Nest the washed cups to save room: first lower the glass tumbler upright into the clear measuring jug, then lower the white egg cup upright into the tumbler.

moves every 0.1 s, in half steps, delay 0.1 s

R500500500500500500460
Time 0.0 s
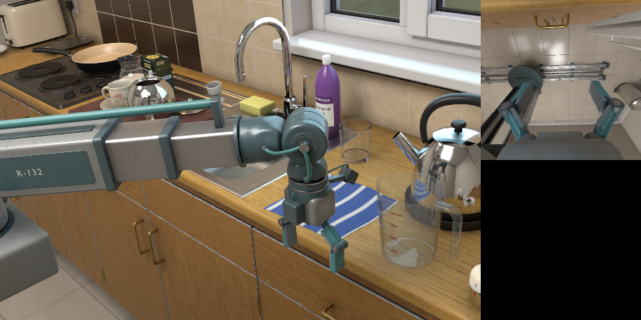C527 R516658462500600500565500424096e491603466

R498498510500500500460
R494492524500500500460
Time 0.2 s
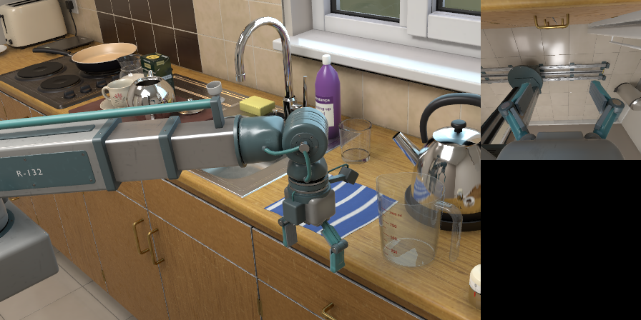C527 R516658462500600500565500424094e491603466

R491486546500500500460
R489480565500500500460
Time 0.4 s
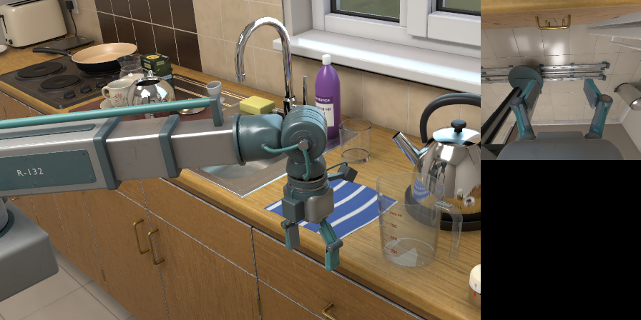C527 R515657464500600500565500424073e490602467

R493476585502500501460
R499474598
